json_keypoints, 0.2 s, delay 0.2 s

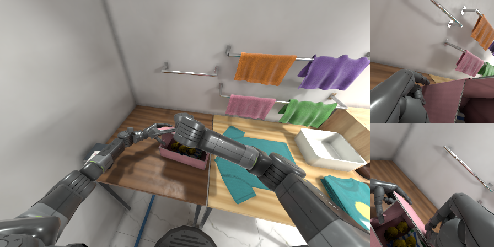R 471 94 1009, 27 8 -96, 92 26 28, 0, tips 12 40 122, 19 49 125, 7 43 68, -10 41 60, -22 40 55. L 564 187 873, -5 -94 -33, -96 13 -24, 72, tips 15 12 123, 15 -106 123, 6 -44 74, -10 -40 66, -21 -39 59. Base. Head 8 42. Camera 84 14 1426, 72 10 -69, 14 -99 0
{"right": {"points": [438.6, 84.6, 1124.5, 461.9, 91.2, 1006.5, 480.3, 96.3, 1012.2], "thumb": [12.1, 40.2, 122.1], "index": [19.0, 49.5, 125.2], "middle": [6.7, 43.4, 68.2], "ring": [-9.8, 41.3, 60.1], "little": [-21.7, 40.4, 54.6]}, "left": {"points": [569.7, 300.0, 912.6, 519.7, 193.2, 861.8, 607.8, 180.9, 883.5], "thumb": [14.9, 11.9, 122.7], "index": [15.2, -105.6, 123.3], "middle": [6.3, -43.9, 74.4], "ring": [-10.0, -40.3, 66.2], "little": [-21.5, -38.7, 59.3]}, "base": [0.0, 0.0, 0.000], "head": [0.140, 0.735]}

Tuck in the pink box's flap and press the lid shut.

{"right": {"points": [440.3, 92.2, 1124.5, 462.5, 98.0, 1006.3, 481.2, 102.7, 1011.7], "thumb": [13.4, 42.0, 121.7], "index": [19.0, 51.5, 125.1], "middle": [6.6, 43.4, 68.3], "ring": [-9.9, 41.3, 60.2], "little": [-21.4, 40.4, 54.7]}, "left": {"points": [569.7, 300.0, 912.6, 519.7, 193.2, 861.7, 607.8, 180.9, 883.4], "thumb": [15.0, 12.6, 122.9], "index": [14.9, -105.8, 123.8], "middle": [6.2, -43.4, 73.7], "ring": [-10.0, -40.3, 65.7], "little": [-21.2, -38.6, 59.3]}, "base": [0.1, 0.0, 0.000]}
